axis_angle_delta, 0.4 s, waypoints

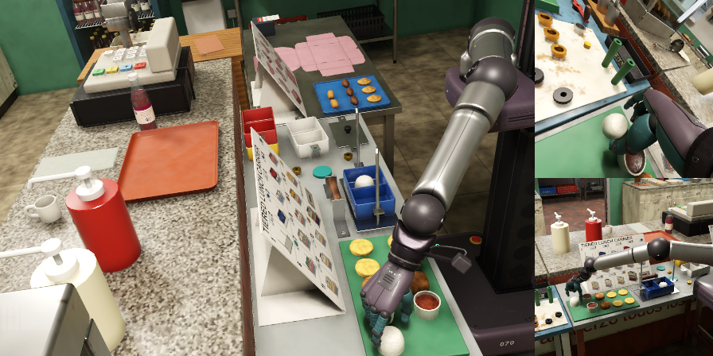R 507 643 59, -2 3 -100, 82 57 0, 46, tips 15 5 124, 15 89 126, 6 44 74, -10 40 66, -22 39 60. Base. Camera 688 1254 872, 1 -83 -56, -99 7 -13

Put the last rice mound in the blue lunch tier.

position: 0.0 -0.1 -2.9; rotation: 0.48 -0.48 0.73 0.6; gripper: 3.9; thumb: 0.0 0.5 0.0; index: 0.0 -0.4 0.0; middle: 0.0 0.0 0.0; ring: 0.0 0.0 -0.1; little: 0.0 0.0 0.0
base: 0.0 0.0 0.0
